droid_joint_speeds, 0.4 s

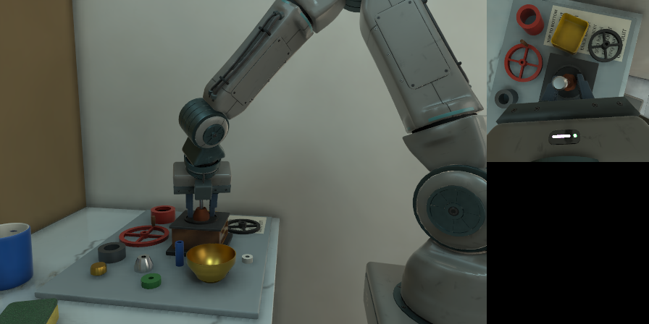R joints 35 22 36 123 -65 44 -66, 511 -135 93, 21 -46 -86, -91 -41 0, 35. Torso joints 488. Camera 257 504 316, 24 -96 -17, -97 -25 1

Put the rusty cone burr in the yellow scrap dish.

[0.18, -0.33, 0.16, -0.17, 0.56, 0.17, -0.62, 1.00, 0.000]
